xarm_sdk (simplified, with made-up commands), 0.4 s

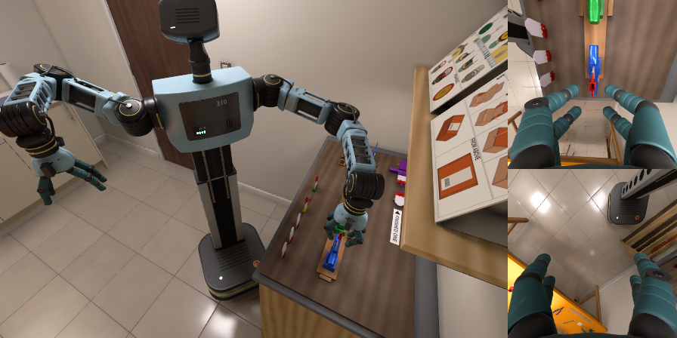R 224 -431 1269, 0 0 -100, 0 100 0, 112, tips 19 -66 131, 19 66 131, -19 66 131, -19 -66 131. L 552 256 1094, -3 -4 -100, 77 64 -4, 33, tips 19 24 131, 19 -25 131, -19 -24 131, -19 24 131. Base. Camera 832 -119 1725, -71 25 -66, 37 93 -3
right.set_servo_cartesian([224.1, -431.2, 1269.0, 179.9, -0.1, 180.0])
right.set_gripper_position(850)
right.move_thumb(18.6, -65.9, 131.1)
right.move_index(18.6, 65.7, 131.2)
right.move_middle(-18.6, 65.7, 131.2)
right.move_ring(-18.6, -65.7, 131.2)
left.set_servo_cartesian([551.6, 256.5, 1094.4, -177.5, 0.8, 130.0])
left.set_gripper_position(249)
left.move_thumb(18.6, 24.4, 130.7)
left.move_index(18.6, -24.6, 130.9)
left.move_middle(-18.6, -24.3, 131.1)
left.move_ring(-18.6, 24.1, 131.2)
base.move(0.0, 0.0, 0.0)

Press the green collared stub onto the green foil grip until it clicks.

right.set_servo_cartesian([224.5, -431.1, 1268.8, 179.9, 0.0, 180.0])
right.move_thumb(18.6, -65.8, 131.2)
left.set_servo_cartesian([490.5, 298.5, 1106.0, -177.5, 0.2, 130.0])
left.set_gripper_position(255)
left.move_thumb(18.6, 24.7, 130.7)
left.move_index(18.6, -25.5, 130.9)
left.move_middle(-18.6, -24.4, 131.4)
left.move_ring(-18.6, 24.2, 131.4)
base.move(-0.1, 0.0, 0.0)
